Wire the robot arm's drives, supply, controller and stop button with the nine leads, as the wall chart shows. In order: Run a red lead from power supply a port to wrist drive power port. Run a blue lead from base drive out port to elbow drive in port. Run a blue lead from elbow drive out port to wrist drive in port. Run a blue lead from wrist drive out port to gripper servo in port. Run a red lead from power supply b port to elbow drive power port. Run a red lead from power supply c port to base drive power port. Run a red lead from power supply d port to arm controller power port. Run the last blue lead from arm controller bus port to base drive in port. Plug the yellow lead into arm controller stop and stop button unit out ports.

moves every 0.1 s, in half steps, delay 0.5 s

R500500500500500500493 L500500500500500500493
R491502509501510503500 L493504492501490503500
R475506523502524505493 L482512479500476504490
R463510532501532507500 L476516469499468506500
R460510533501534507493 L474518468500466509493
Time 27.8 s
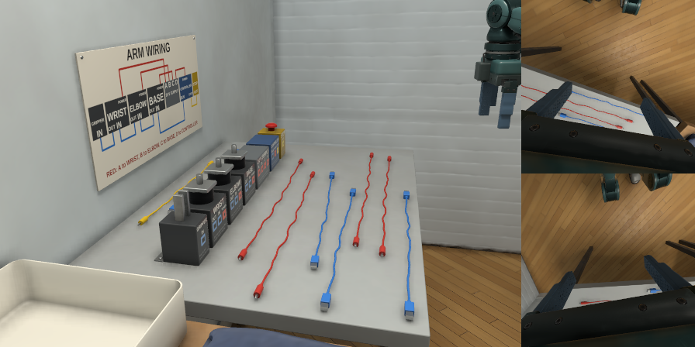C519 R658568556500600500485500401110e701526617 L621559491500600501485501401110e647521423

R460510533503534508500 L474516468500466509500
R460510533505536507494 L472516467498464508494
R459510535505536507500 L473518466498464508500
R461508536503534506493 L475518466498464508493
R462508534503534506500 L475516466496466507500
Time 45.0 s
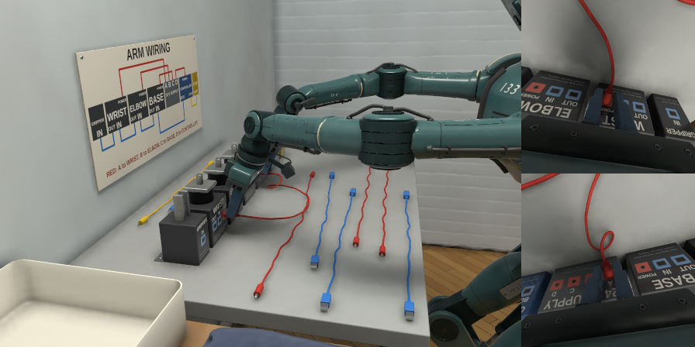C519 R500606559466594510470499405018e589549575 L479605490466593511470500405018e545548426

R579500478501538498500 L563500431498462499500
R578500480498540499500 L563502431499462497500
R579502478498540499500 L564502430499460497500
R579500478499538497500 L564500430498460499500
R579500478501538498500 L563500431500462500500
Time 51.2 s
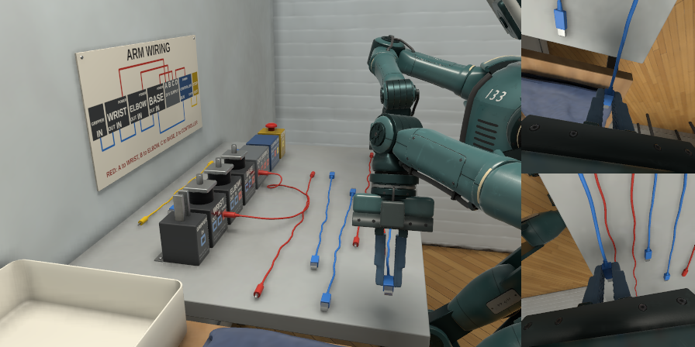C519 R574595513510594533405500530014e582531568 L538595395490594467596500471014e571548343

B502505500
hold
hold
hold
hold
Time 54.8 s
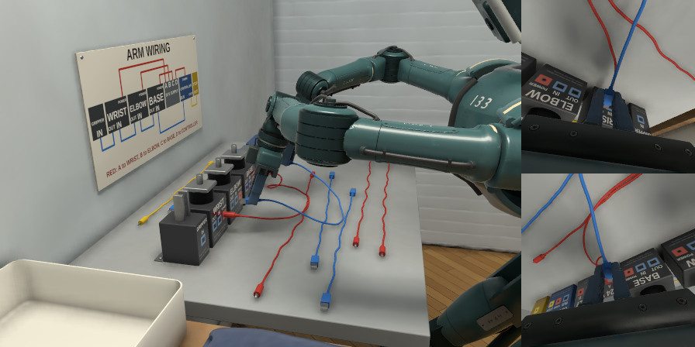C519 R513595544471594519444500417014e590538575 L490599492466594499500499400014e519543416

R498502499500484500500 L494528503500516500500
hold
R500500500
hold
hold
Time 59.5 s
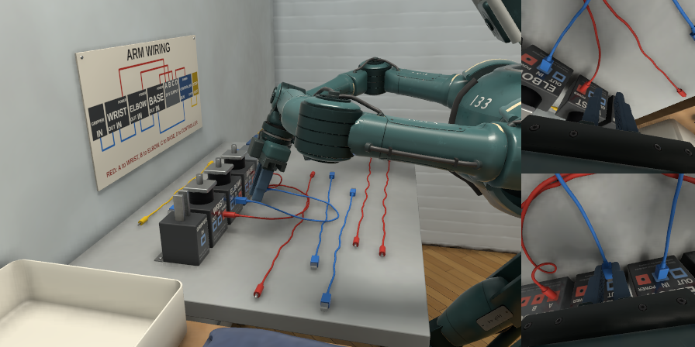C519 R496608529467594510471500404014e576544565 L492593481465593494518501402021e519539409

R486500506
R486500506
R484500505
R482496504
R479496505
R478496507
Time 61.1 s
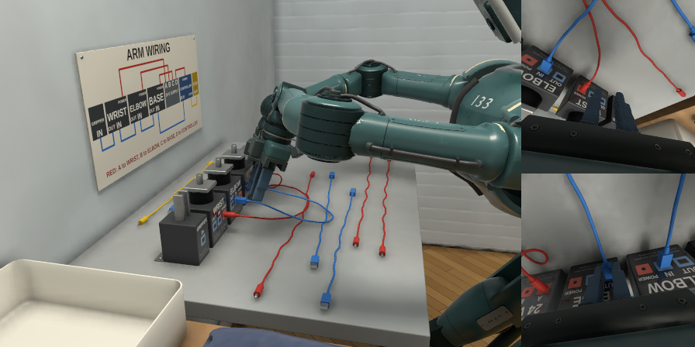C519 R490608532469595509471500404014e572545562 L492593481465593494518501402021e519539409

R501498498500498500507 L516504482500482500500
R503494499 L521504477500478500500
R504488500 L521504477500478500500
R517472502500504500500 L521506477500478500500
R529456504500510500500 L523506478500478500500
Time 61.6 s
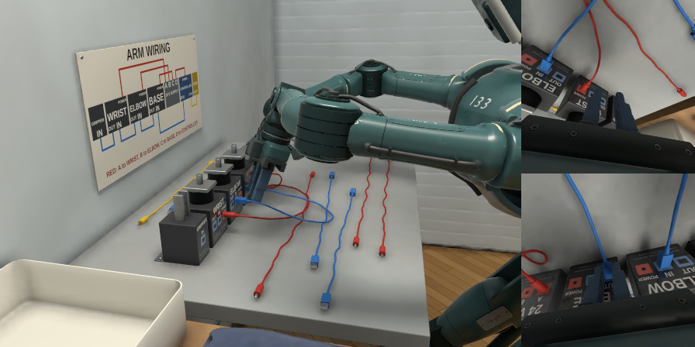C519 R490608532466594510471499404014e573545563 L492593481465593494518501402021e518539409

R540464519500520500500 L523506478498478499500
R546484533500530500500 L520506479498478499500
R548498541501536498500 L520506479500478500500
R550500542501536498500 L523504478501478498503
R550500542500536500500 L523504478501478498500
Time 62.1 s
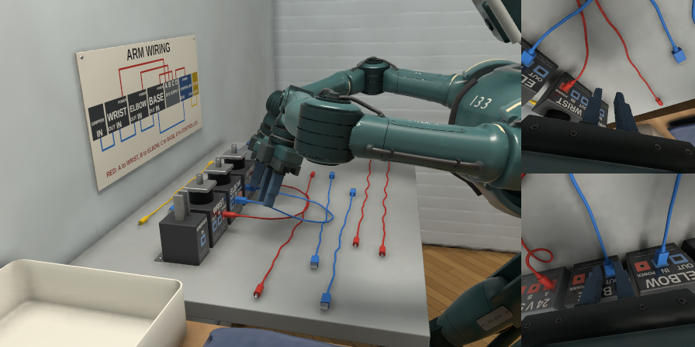C519 R492603532466594510469499405021e574544564 L497595475467593488537501407021e518539407

R550500542500536500503 L520506479500476500500
R548502541499536497500e532494521 L522506480500478500500
R548500541499536497500e531492518 L523506478498478499500
R548500541500538500500e535496520 L523506478500478500500
R551500540500538500500e534498518 L520506479500478500500e500492491
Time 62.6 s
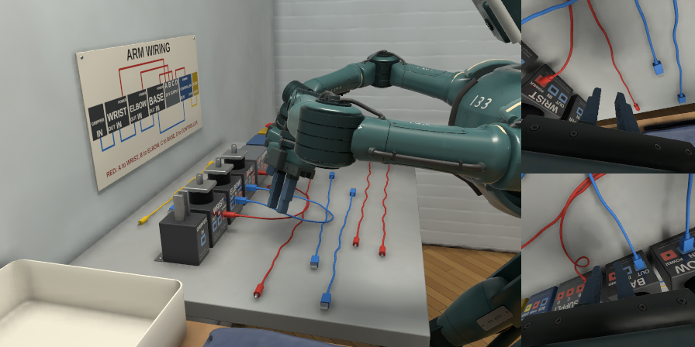C519 R505600540470594519444499417021e582540570 L503596469471594481556501417024e518539404

R549500539501536498500 L520504479500478500500e502488492
R549500539501536498500 L522504480500478500500e501496494
R551500540501536498500 L522506480500478500500e502490492
R551500540500536500500 L519508481500478500500e504480493
R549500539500536500500 L519508481501478498500e503488495
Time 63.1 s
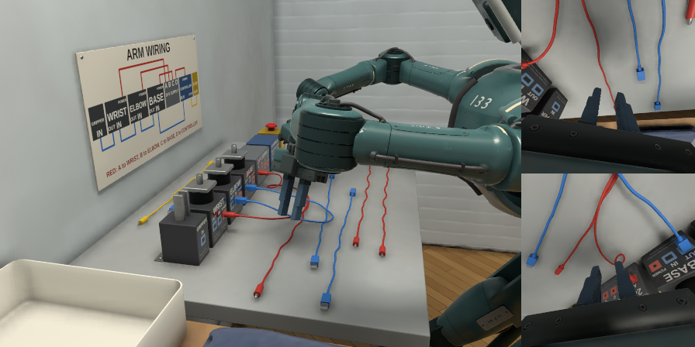C519 R518600551479594528419499441024e591539576 L509598463475594476572501430024e518540402

R549500539500536500500 L519510481501478498500e501498494
R548500538498536499500 L518512482500478500500
R548504538498536499500 L516516486500478500500
R545512535501536498500 L513520489498478499500
R541520530501536498500 L512522490498478499500
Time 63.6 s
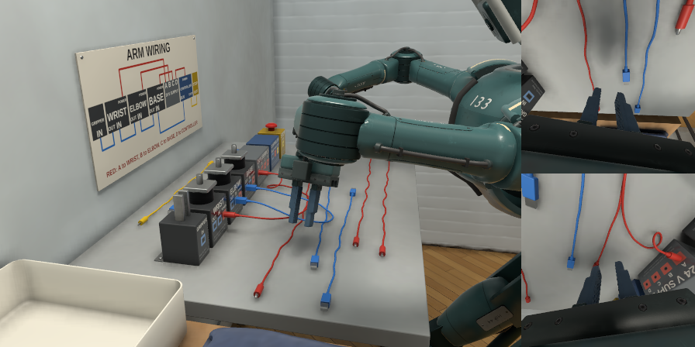C519 R532600562489594533404499471024e601540581 L514599457481594471584501446024e518537400

R534530525501534498500 L511522492500478500500
R527536518500530500500 L507522495500480500500
R513526509500520500500 L504514497
R503510504 L501506498
hold
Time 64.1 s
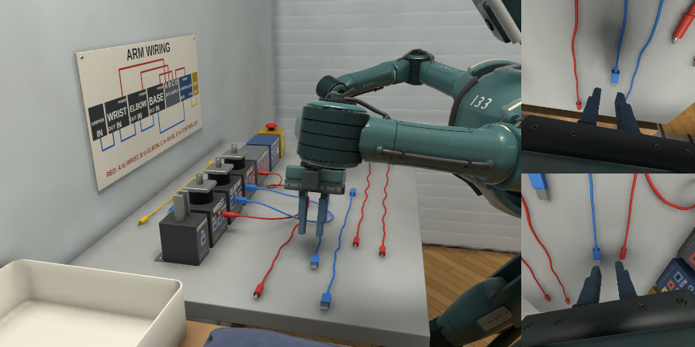C519 R546602572502594534400500508024e612542585 L519604453488594467594500467024e518539398

hold
R500518500500500500500 L500518500502498501500
R502534501500502500500 L501536498
R502538501 L502540496
R500532500 L501532498
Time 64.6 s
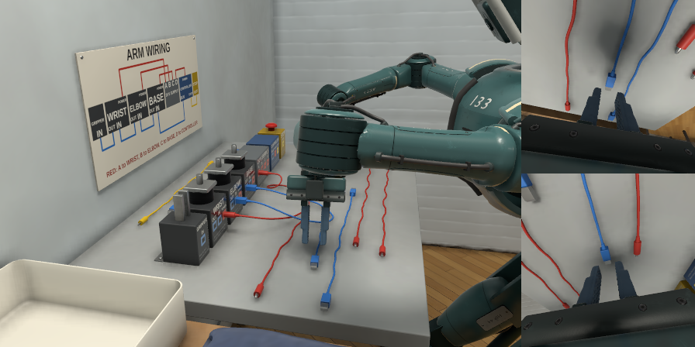C519 R549607575508594533403500523024e613544585 L520607452491594466597500475024e518540398

R501530498 L500528500
R500526500 L500526500
R500516500
L500504500
hold
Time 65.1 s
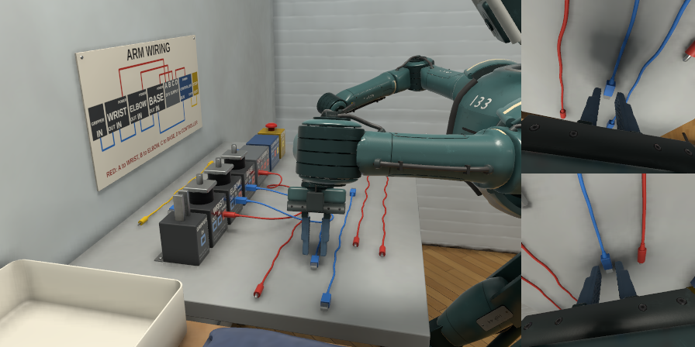C519 R549614575508594533403500524024e613546585 L520614452491594467597501476024e517543398

R500504500498500499476 L500504500501500498476
hold
L500504500500500500500
hold
hold
hold
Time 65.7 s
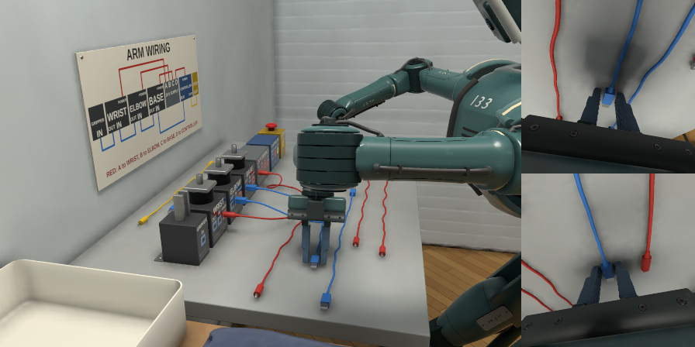C519 R550618575508594534403500524024e612548585 L520617452491594467597501476023e517546398

R511478497500498500500 L507480499500502500500
R522452493500496500500 L514452498500506500500
R539428486500486500500 L520428497500516500500
R551422479500474500500e560480506 L522424498498526499500
R541430474500470500500 L512430499498530499500
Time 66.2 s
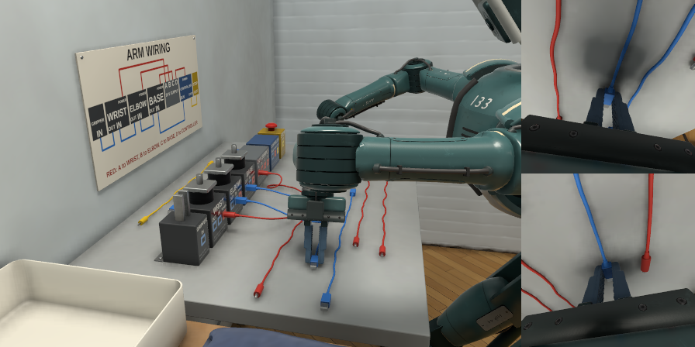C519 R549618575508594533403500524014e612548585 L520617452492594467597500477014e517546398

R514444473501470498500 L494444503500532500500
R462466473501468498500 L465466507500534500500
R417484473501466498500 L443484511500534500500
R398494471500466500500 L428494512499534497500
R394496469500466500500 L426496513500536500500
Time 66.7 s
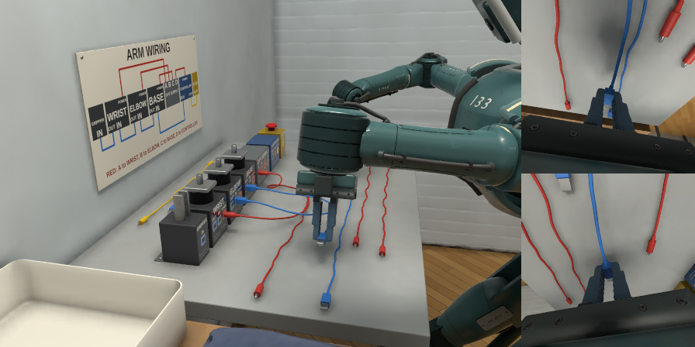C519 R558603571503594534401499510014e621545586 L524603452487594469593500463014e518539396

R400496466499468502500e422480473 L431496511500538500500
R408498461499468502500e429486472 L436496510500538500500
R416498454499468502500e433492469 L444498507502536501500
R422502446500468500500e433494465 L453498507502536501500
R426502434502466501500 L459498506500536500500
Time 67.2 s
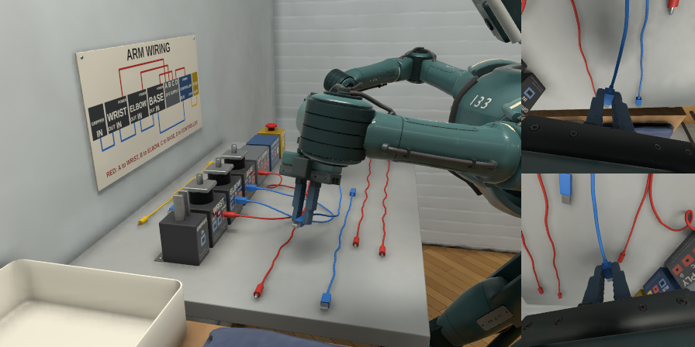C519 R539596563493594534403501477014e607540583 L510596454478594475575500433014e519535394

R428504422501464503500 L461498505500536500500
R435508409499466502500 L467500503500536500500
R444510405500466500500 L472500501500536500500
R447508402499466502500 L475500500500536500500
R450510402499466502500 L479500501500534500500
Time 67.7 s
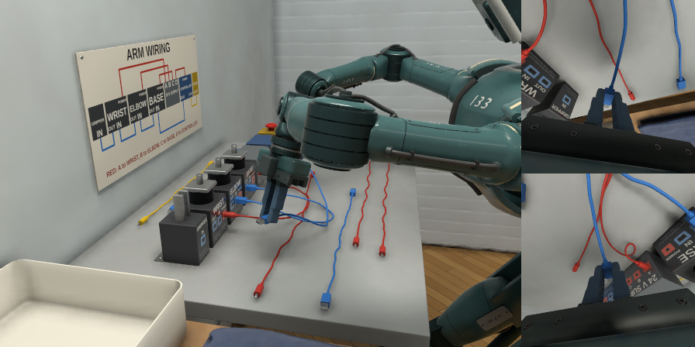C519 R517596550484594530414501450014e588537574 L496595457470594484548500412014e519536391

R451510400500466500500 L482500500500532500500
R452510403500466500500 L484500501500532500500
R455510409499468502500 L486502502502528501500
R459512422499470502500 L488502501502524501500
R471516448500476500500 L488500501501526498500
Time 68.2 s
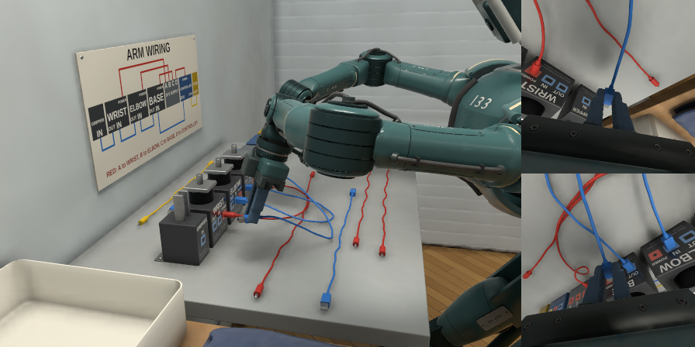C519 R502598528475594524431500427014e575538563 L489595457467594493520500402014e519537388

R481520472500480500500 L487500502501530498500e503498490
R487530491499478502500 L492504503500532500500
R489538499499476502500 L496504503500530500500
R493526501500484500500 L499504502500520500500
hold
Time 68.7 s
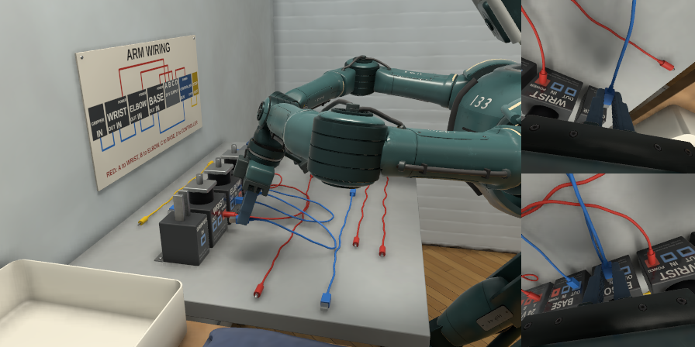C519 R490601504469594516455501410014e562541548 L485595457466594503493500400014e520538383

L500500500
hold
hold
hold
R492500503
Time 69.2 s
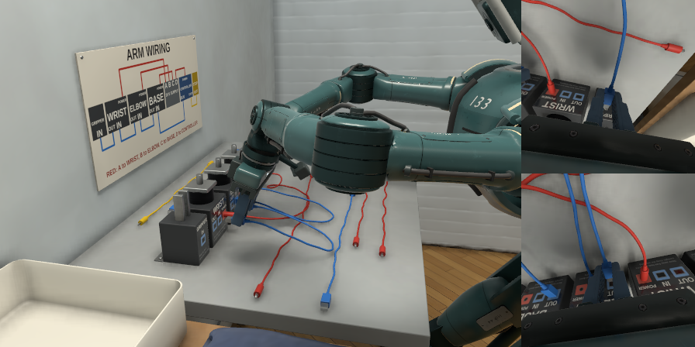C519 R487608502467594511471501404014e560546546 L483596458468594510470500405014e521539380

R487502504
R485502503
R487500504
R487498504
R484498505
R482498504
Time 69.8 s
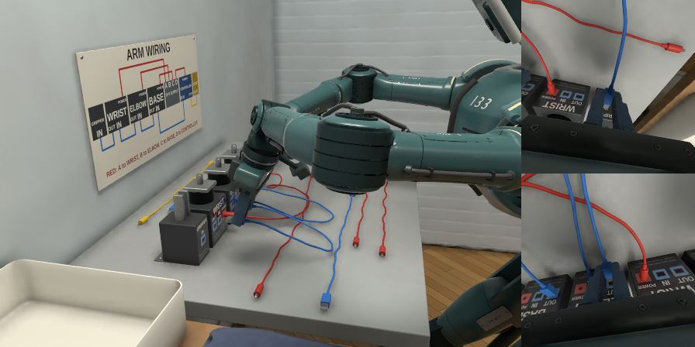C519 R486608503467594511471501404014e560546545 L483596458468594510470500404014e521539380

R479496505
R478496507
R476494508
R478494507
hold
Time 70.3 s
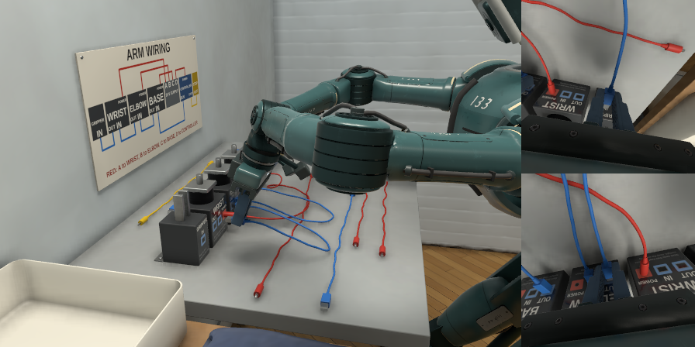C519 R482608504468594511471501404014e559546543 L483596458468594510470500404014e521539380

hold
R495498502
R503500499
R505500498500500504500
hold
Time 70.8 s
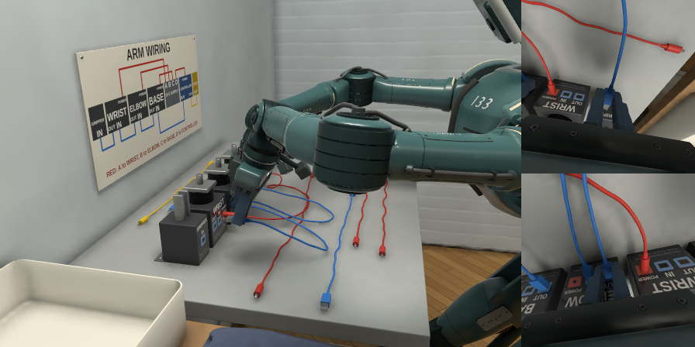C519 R481608504470595510471501404014e558547541 L483595458467594510470500404014e521539380

hold
R503500499498500499510
R503500499498500499507
R503496499
R505490498
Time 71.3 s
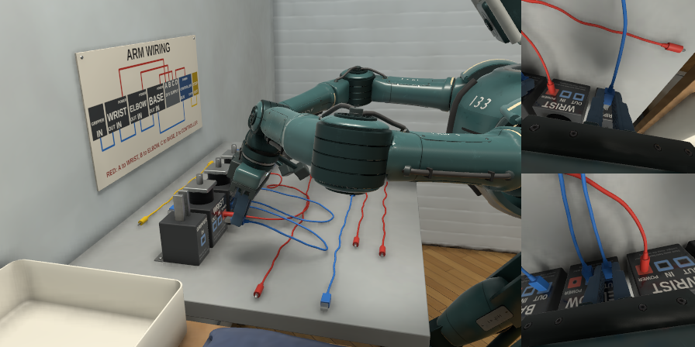C519 R481608504467594511471500404014e559547543 L483596458468594510470500404014e521539380

R514470498 L501500503
R529450501500504500500 L501500507
R544454523500514500500e523458534 L499508531
R558466548501526498500e533462549 L497516557
R568472565501532498500e540474557 L497520575
R571476567501534498500 L494520576
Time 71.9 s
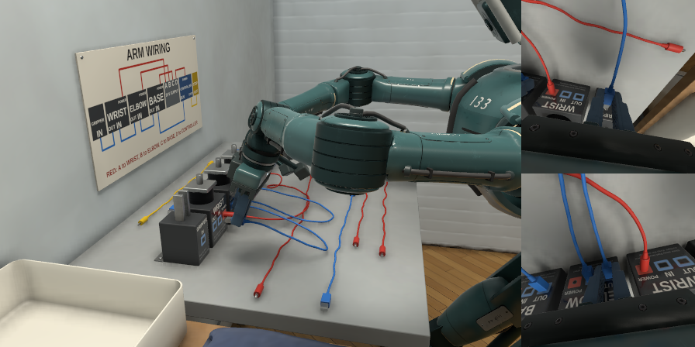C519 R481608504467594510471500404016e559547543 L483596458468594510470500404014e521539380

R562480559500534500500 L494524567
R548486550500534500500 L495528554
R530492538501534498500 L492534537
R514498525501530498500 L491538522
R505500512501518498500 L494524508
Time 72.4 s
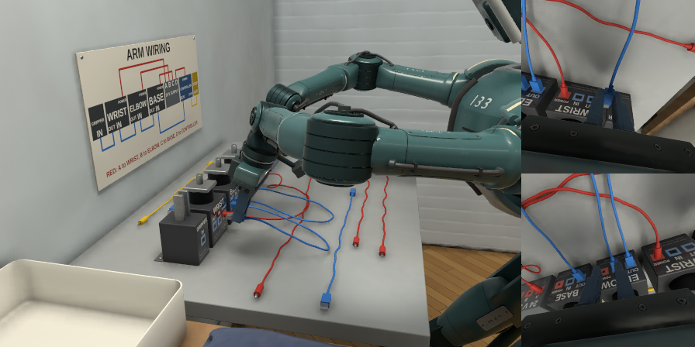C519 R494597512469594515456500410021e566538553 L483599468468594510470500404014e518540390

L499508502
hold
hold
L495498502
L489496503
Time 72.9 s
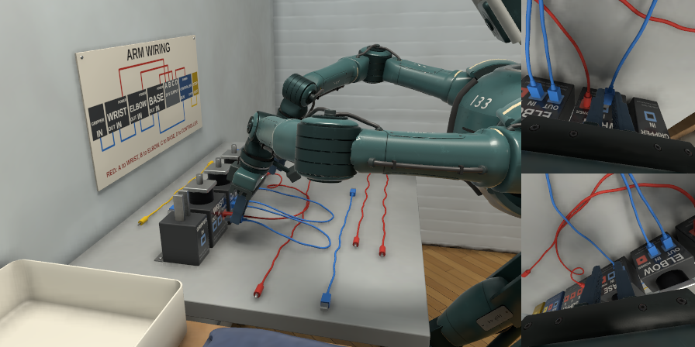C519 R505593524475594524431500427021e573535561 L481607481468594510471500404014e517545404

L487498504501502498500
L487500504
L487500504
L486498506
L484498505
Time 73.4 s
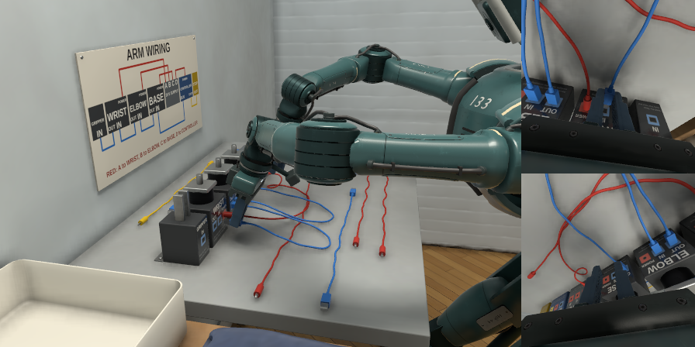C519 R505593524476594525429501429021e573535561 L480608481468594510470500404014e517545404

L479496505501500503500
L478496507
L476494508
L478494507
hold
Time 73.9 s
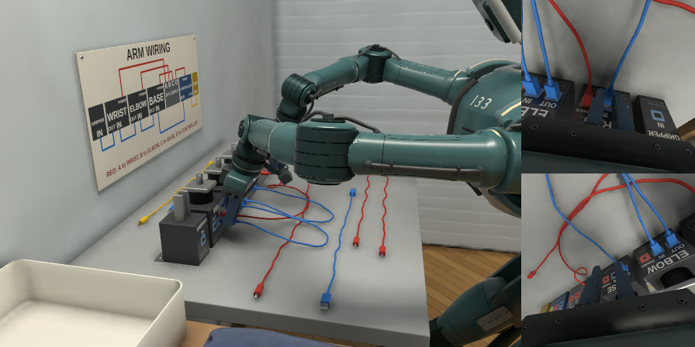C519 R505593524476594525429501429021e573535561 L477607483469594511470501405014e517546406

hold
L495498502
L503500499
L505500498
hold
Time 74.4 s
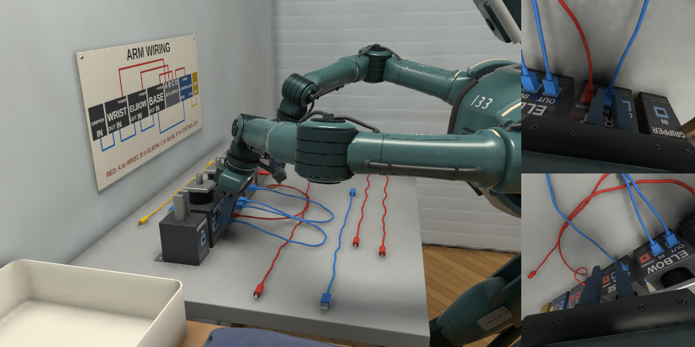C519 R505593524476594525429501429021e573535561 L475607483470595510470501405014e518547409

hold
R516502504500508500500 L503500499501500498510
R531504510500518500500 L503498499501500498507
R538504513500520500500 L503492499
R536504514500520500500 L504486497498498499500
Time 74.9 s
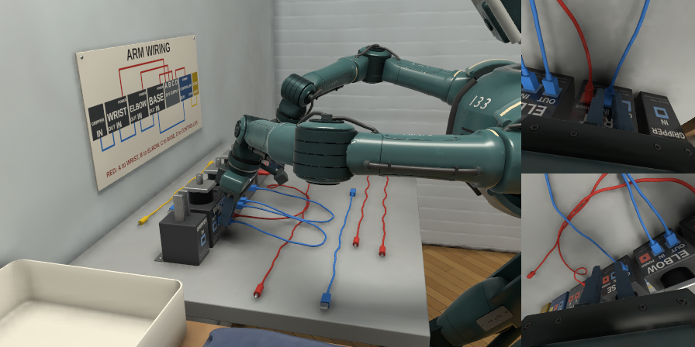C519 R505593524476594525429501429021e573535561 L475607483468594511470501405014e517546407

R536504512500522500500 L515470490498494499500
R538506513500522500500 L527456478500490500500
R541506512500522500500 L536464462499478502500
R541506512500522500500 L537486451499468502500
R538506513500522500500 L535500446500462500500
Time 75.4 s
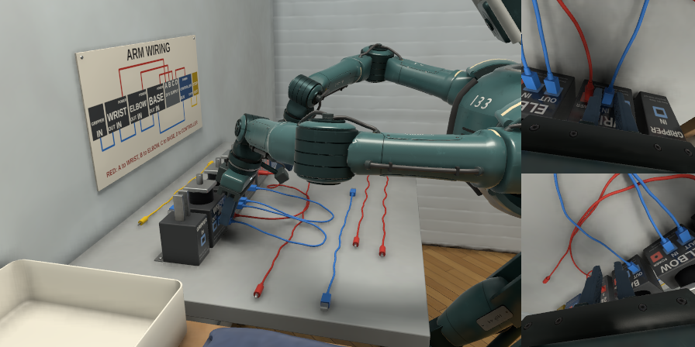C519 R512594526479594528421500439021e576535564 L475606483468594511470501405021e517546406

R538506513500520500503 L534500443500462500500
R539504511499520497500 L537500443498462499500
R539504511499522497500 L538500445498462499500
R538506513500522500500 L538500445500462500500
R540506514500522500500 L538500445500462500503
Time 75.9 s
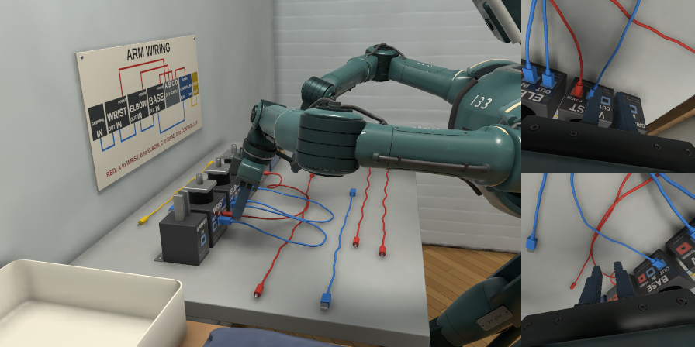C519 R521596529484594531411500455021e579535567 L483600474466594505488501401021e518541400

R539506511500522500500 L538500445500462500500
R539506511500522500500e517496511 L538500445498462499500e509488471
R539506511500520500500 L538500445498462499500
R538504513500520500500 L538500445500462500500
R539506511501522498500 L538500445500462500500
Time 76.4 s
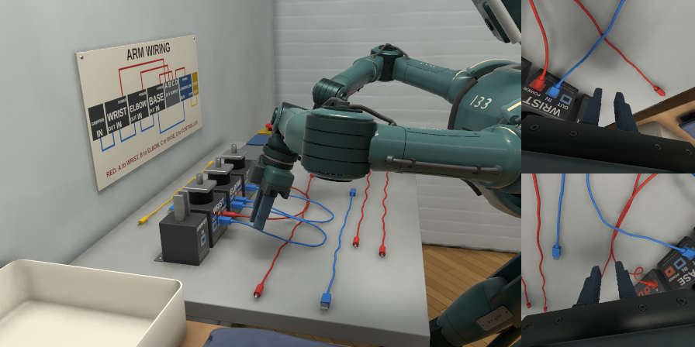C519 R533597533491594533403500475024e585536572 L494600458467594492527501404023e519538388

R537506511501522498500 L539500443498462499500
R537508511500522500500 L539500446498462499500
R536510512500522500500 L539500446498462499500
R533512510500522500500 L537500447500462500500
R531514510500520500500 L537504447500462500500
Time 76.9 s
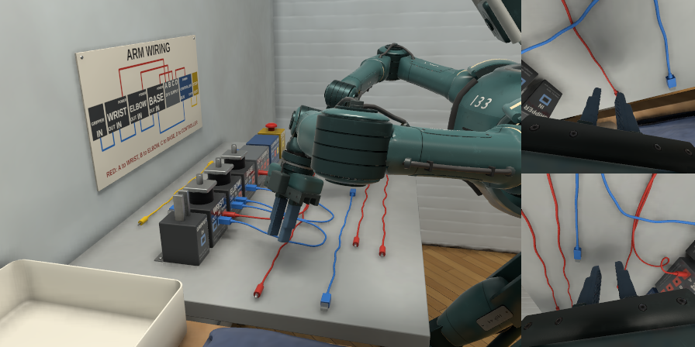C519 R542599536497594534400499493024e589536575 L503600444471594482555501417024e521537381

R529518506500520500500 L537510451499464497500
R522522505500520500500 L534518457499464497500
R518526505498518499500 L527532465498464499500
R513526505498516499500 L521538473500468500500
R508516502500510500500 L512526486500482500500
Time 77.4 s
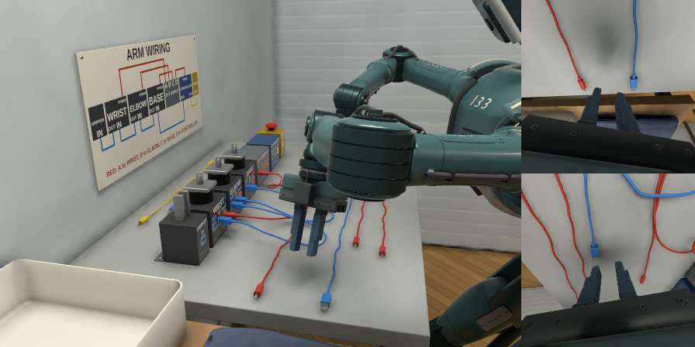C519 R552601538504594534401499513024e595538578 L513600430479594473581501441024e524537371

R503506499 L503510495
R500500500
L500500500500500500500
hold
R500502500 L500502500
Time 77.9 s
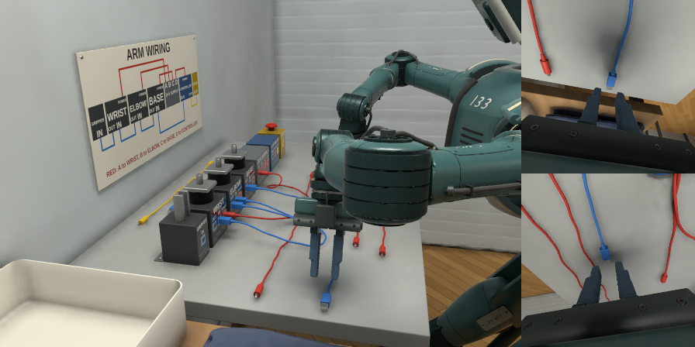C519 R557607540510594532404500529024e597541580 L520607420489594468595500469024e527541364

R500518500 L500518500
R500534500 L500534500e496508503
R500536500 L500538500
R500532500 L500532500
R500528500 L501528498
R500524500 L501524498
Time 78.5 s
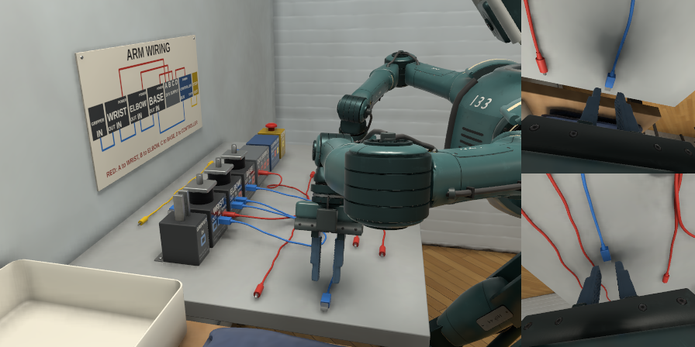C519 R557608540510594533405499530024e597542580 L520608420489594468595500470024e527542364

R500516500 L500516500
hold
hold
R500502500500500500476 L500504500500500500476
hold
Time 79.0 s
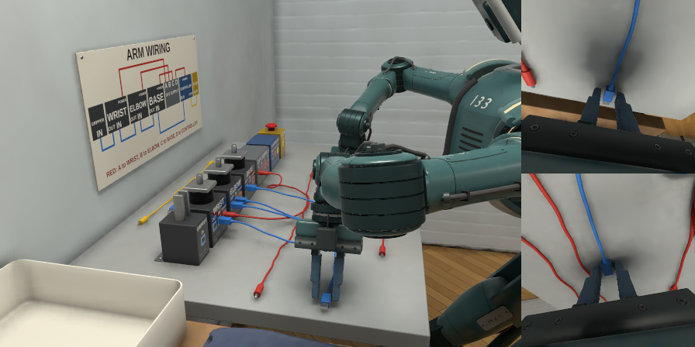C519 R557617540510594533405500530024e596546579 L520616419490594468595500470024e526545365

hold
hold
hold
hold
R489478499500498500500e494482495 L492478503500502500500
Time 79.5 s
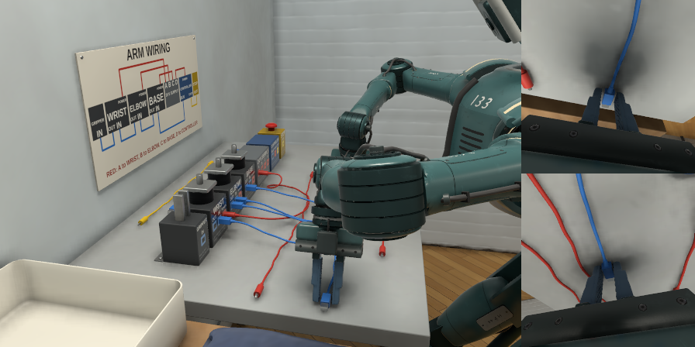C519 R558618540510594533404500530015e595546579 L521617419489594467595501470017e526546365

R473456495500492500500 L480456503500508500500
R446450487500480500500 L460448508500520500500
R419458482500468500500 L442458512500532500500
R403462479500464500500 L432462514500536500500
R404464477500462500500 L430462513500538500500
R407464476500462500500 L432464514500538500500
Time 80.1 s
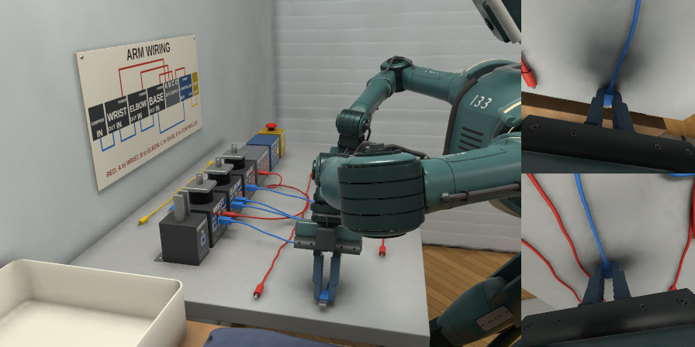C519 R556615540509594533404500528014e595545579 L519614420489594468595501469014e526546365

R407468474499464502500 L434468513500538500500
R413472468501464503500 L441472514500538500500
R419478460501464503500 L446476512500536500500
R426482452499464502500 L452480511500536500500
R429488445500464500500e459492449 L458484507500536500500
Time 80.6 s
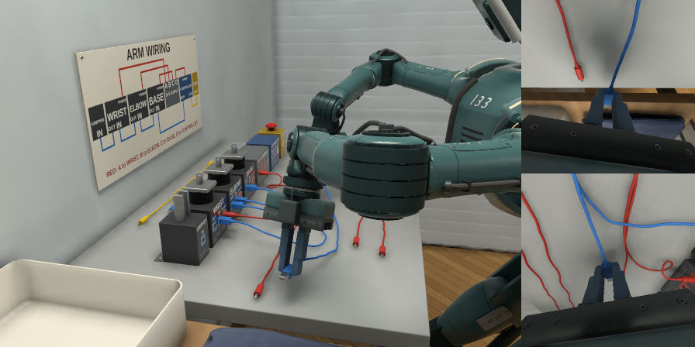C519 R534604535500594534400501499014e584539572 L504603423480594472581500442014e526540365

R435494434500464500500e458494442 L464488508500536500500e504492493
R440498426502464501500 L468492506500536500500e505492496
R444504417499464502500 L472494506500536500500
R447506411499462502500 L475496505502536501500
R449508408499462502500 L478498507502536501500
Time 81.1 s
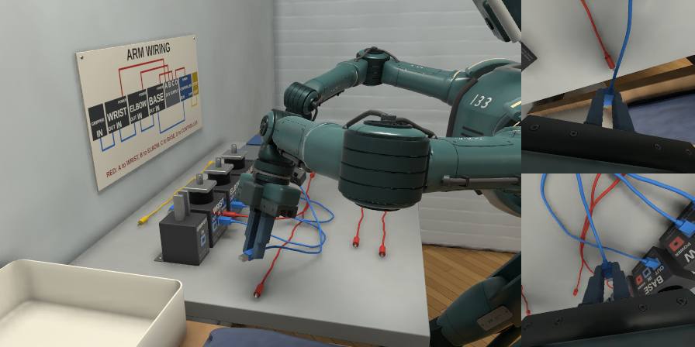C519 R512597525489594532406500467014e572537560 L489597426472594480557500418014e526538366

R452510405500462500500 L479500505500536500500
R452510405500462500500 L482500504500534500500
R452510407499464502500 L485502503500530500500
R456512416499466502500 L489502503500526500500
R461512428499466502500 L489502503500524500500
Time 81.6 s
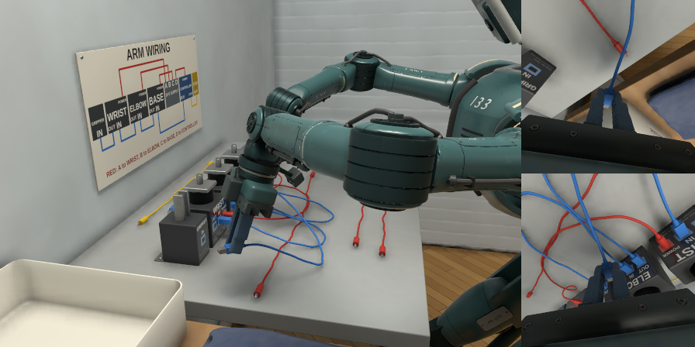C519 R496598504478594527423500437014e561537544 L481595428467594491527500404014e527537364

R470516453499472502500 L489502503500528500500
R483520477499478502500 L488502505500532500500
R488530494499476502500 L491502504500534500500
R488536498500474500500 L495502504502532501500
R493526501500482500500 L497502501502520501500
